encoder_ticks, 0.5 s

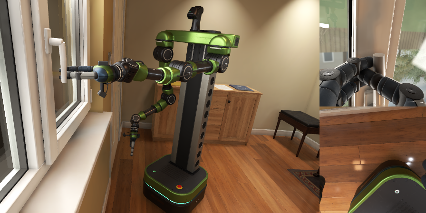R joints 14 -21 92 46 -53 96, 352 -222 514, 8 0 -100, -69 -72 -6, 126, tips 0 -75 146, 12 74 147, -12 74 147. L joints -3 79 21 -63 -22 -30, 1032 155 1223, 91 -40 -3, 40 91 2, 0, tips 0 -11 136, 12 -7 147, -12 -5 146. Torso joints 502. Camera 1334 778 1360, -75 -58 -32, -64 76 10
2208,1806,3095,2568,1442,3138,126,0,-75,146,12,74,147,-12,74,147,2015,2942,2288,1331,1803,1706,0,0,-11,136,12,-7,147,-12,-5,146,502

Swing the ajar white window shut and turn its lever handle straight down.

2203,1806,3096,2565,1445,3143,126,0,-75,146,12,74,147,-12,74,147,2032,2942,2285,1341,1811,1697,0,0,-14,134,12,14,136,-12,14,137,502
